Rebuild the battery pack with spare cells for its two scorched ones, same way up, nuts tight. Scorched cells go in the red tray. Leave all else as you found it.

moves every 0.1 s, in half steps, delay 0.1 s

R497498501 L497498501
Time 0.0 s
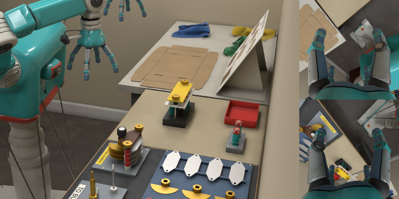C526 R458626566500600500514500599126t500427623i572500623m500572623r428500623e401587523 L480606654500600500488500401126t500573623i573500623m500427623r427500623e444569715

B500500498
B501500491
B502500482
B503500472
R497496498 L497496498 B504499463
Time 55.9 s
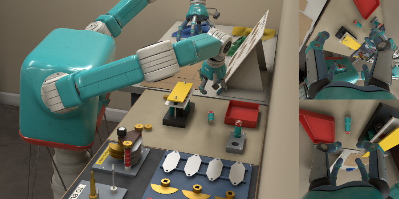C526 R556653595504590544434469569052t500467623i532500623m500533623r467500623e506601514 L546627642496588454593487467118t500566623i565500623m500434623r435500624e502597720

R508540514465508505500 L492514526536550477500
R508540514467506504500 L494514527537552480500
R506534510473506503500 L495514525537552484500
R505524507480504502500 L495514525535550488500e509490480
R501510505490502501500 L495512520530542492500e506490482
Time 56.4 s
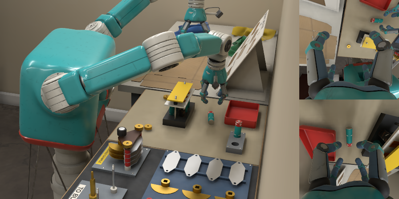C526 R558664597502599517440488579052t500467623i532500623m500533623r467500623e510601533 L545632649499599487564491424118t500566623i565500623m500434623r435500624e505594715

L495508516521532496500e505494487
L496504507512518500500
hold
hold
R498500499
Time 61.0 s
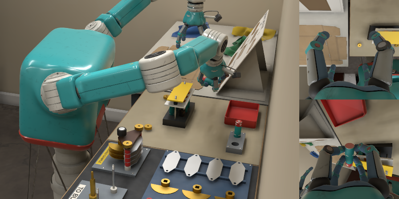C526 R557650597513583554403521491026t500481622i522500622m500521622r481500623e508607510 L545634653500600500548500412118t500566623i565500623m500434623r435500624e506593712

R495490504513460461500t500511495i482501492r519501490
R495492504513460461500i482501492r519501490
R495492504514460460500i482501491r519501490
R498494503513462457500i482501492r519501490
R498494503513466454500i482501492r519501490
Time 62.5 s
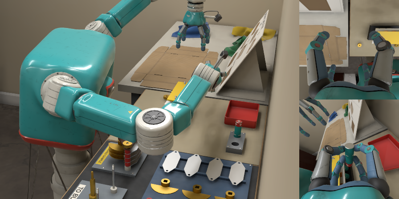C526 R556646601524533591523589461026t500481622i521500622m500521622r481500623e504641492 L545634652499600500548500412118t500566623i565500623m500434623r435500624e506593712

R497496505509488445500i482502492m499481491r520502490
R497496505507490451500i482502492m499481491r520502490
R498496503506494462500i482502492m499481491r520502490
R497498501504498477500i482502491m499481491r519502490
R497498501501498491500i482502491m499481491r519502490
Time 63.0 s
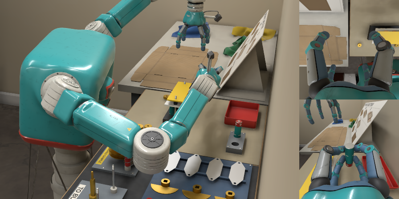C526 R555645602525515596564572472026t500481622i521500622m500521622r481500623e503655493 L545634652500600500548500412118t500566623i565500623m500434623r435500624e506593712

R497496501i482502491m499481491r520502490
Ri482502492m499481491r520502490
R497496501i482502492m499481491r520502490e500490496
Ri482502492m499481491r520502490e502468489
Ri482502491m499481491r519502490e502448485
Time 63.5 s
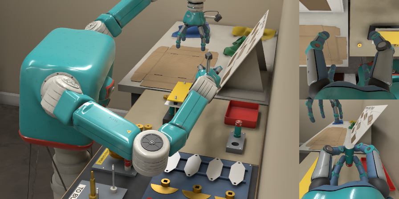C526 R555645602525513596567569473026t500481622i521500622m500521622r481500623e502656493 L545634652499600500548500412118t500566623i565500623m500434623r435500624e506593712

Ri482502491m499481491r519502490e503440488
R498498499i482502491m499481491r520502490e500446488
Ri482502491m499481491r520502490e500454493
Ri482502491m499481491r520502490e500460496
R498496499i482502492m499481491r520502490e499464497
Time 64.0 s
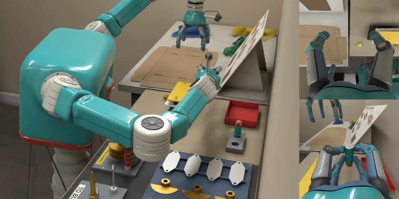C526 R555645602525513596567569473026t500481622i521500622m500521622r481500623e503642490 L545634652500600500548500412118t500566623i565500623m500434623r435500624e506593712

Ri482502492m499481491r520502490e500468500
Ri482503491m499481491r520503490e500470500
Ri482503491m499481491r520503490e500474500
Ri482503491m499481491r520503490e501476503
R498496499i482503491m499481491r520503490e499474502
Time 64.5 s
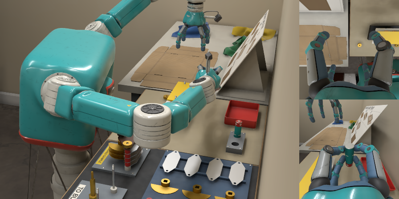C526 R555645602525513596567569473026t500481622i521500622m500521622r481500623e503634490 L545634653499600500548501412118t500566623i565500623m500434623r435500624e506593712

Ri482503491m499481491r520503490e499476502
Ri482503491m499481491r520503490e501478505 L499498502
Ri482503491m499481491r520503490e500474504
Ri482503491m499481491r520503490
Ri482503491m499481491r520503490e501476505
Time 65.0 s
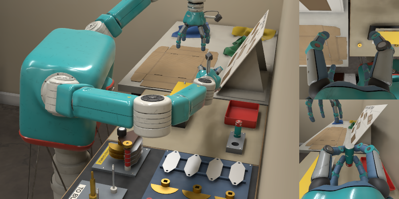C526 R555645602525513596567569473026t500481622i521500622m500521622r481500623e503627491 L545634653499600500548500412118t500566623i565500623m500434623r435500624e506593712

Ri482503491m499481491r520503490e500470507 Le499504502
Ri482503492m499481491r520503490e498466508
Ri482503492m499480491r520503490e500468512
R498496499i482503491m499480491r520503490
Ri482503491m499480491r520503490
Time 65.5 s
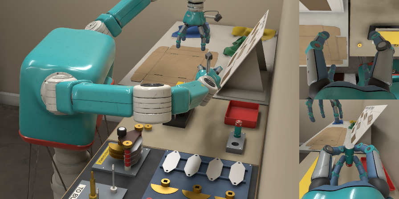C526 R555645602525513596567569473026t500481622i521500622m500521622r481500623e503619493 L545634653500600500548500412118t500566623i565500623m500434623r435500624e506593712

Ri482503491m499480490r520503490
Ri482503491m499480490r520503490
Ri482503491m499480490r520503490
R497498501i482503491m499480490r520503490
R497506498i482503491m499480490r520503490
R498518496498496499500i482503491m499480490r520503490
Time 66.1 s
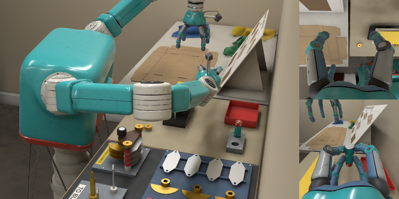C526 R555645602525513596567569473026t500481622i521500622m500521623r481500623e503619493 L545634653500600500548500412118t500566623i565500623m500434623r435500624e506593712

R498534492497492501500i482503491m499480490r520503490
R498548492499490502500i482503491m499480490r520503490e509530501
R497554489500490500500i482503491m499480490r520503490e506546497
R497554489498490499500i482503491m498480490r520503490e507542500
R497552489497490501500i483503492m498480491r520503490e506540501
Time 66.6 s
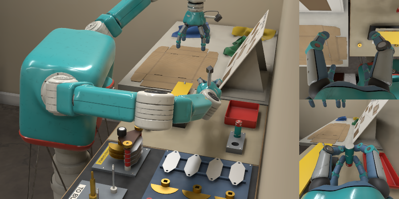C526 R555657600517514597569569478026t500481622i521500622m500521623r481500623e504625493 L545634653499600500548500412118t500566623i565500623m500434623r435500624e506593712

R496552491499490502500i483503492m498480491r520503490e504540500
R498538492500492500500t500510495i482503491m498480490r520503489e505534503
R499526495500494500500i482503491m498480490r520503490e502522501
R498510499i483503491m498480490r520503490e500510500
R497502501498498499500i483503491m498480490r519503490e500506500
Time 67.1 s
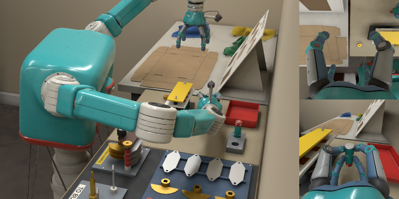C526 R555668598510515598570569482026t500481622i521500622m500521623r481500623e505634493 L545634653500600500548500412118t500566623i565500623m500434623r435500624e506593712

Ri483503491m498480490r519503490e500502500
R498496499500500500500i483503492m498480490r519503490
Ri483503492m498480490r520503490
R497498501i483503492m498480490r520503490
R499508502i483503492m498480490r519503490
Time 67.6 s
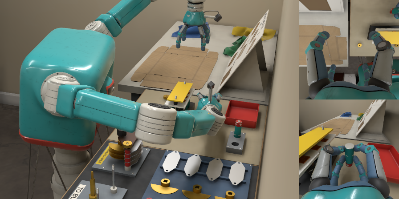C526 R554668598510516598570569482026t500481622i521500622m500521623r481500623e505635493 L545634653500600500548500412118t500566623i565500623m500434623r435500624e506593712

R499520502i483503492m498480490r519503490
R498526499i483503492m498480490r520503490
R498524499i483503492m498480490r520503490e500532500
R497518501i483503492m498480490r520503490e498530499
R497514501t500508497i487502495m499485493r515503493e498524499
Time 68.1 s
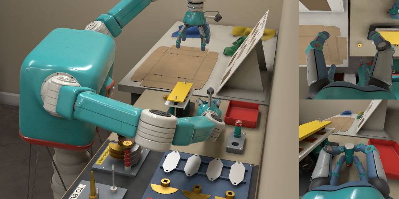C526 R555675598510516598570569482026t500481622i521500622m500521623r481500623e505640494 L545634653499600500548500412118t500566623i565500623m500434623r435500624e506593712

R498506499t500503499i495501498m499495498r505501498e498514499
Rt500499500i501500500m500501500r499500500e496510495
R498502496t500498500i502500500m500502500r498500500
Rt500497500i502500500m500503500r497500500
Rt500496500i503500500m500504500r496500500
